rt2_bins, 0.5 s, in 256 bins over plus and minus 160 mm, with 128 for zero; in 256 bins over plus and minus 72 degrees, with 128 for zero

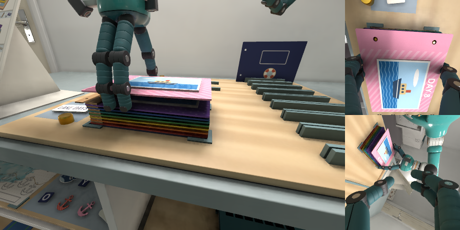R 533 -78 1004, -60 74 -31, -45 2 89, 28, tips 0 -23 145, 12 22 147, -12 22 146. L 401 132 842, 3 -3 -100, 100 1 3, 124, tips 0 73 146, 12 -68 147, -12 -67 147. Base. Head 13 25. Camera 180 21 898, 88 21 -42, 23 -97 0

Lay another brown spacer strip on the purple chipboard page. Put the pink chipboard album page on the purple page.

0 128 128 128 128 128 128 198 128 128 128 128 128 128 128 128 128 128 128 119 128 128 128 35 128 128 128 128 128 128 128 128 128 128 128 128 128 128
